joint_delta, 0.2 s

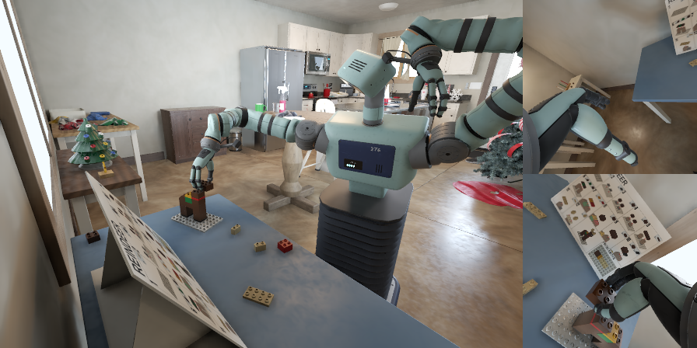R joints 64 100 -38 110 101 -68 53, 570 -382 889, 1 1 -100, 100 4 1, 26, tips 13 19 104, 20 58 105, 5 57 105. L joints 170 72 -82 123 -122 155 -129, 330 151 1136, 0 0 -100, -82 -57 0, 81, tips 13 10 103, 18 -89 104, 3 -90 105. Torso joints 103. Base. Camera 1060 188 1194, -77 -54 -34, -58 82 0

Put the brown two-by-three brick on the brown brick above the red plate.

R459534502467539570384485t502526492i499488496m499486494 L500500499500500500500500 B500500500
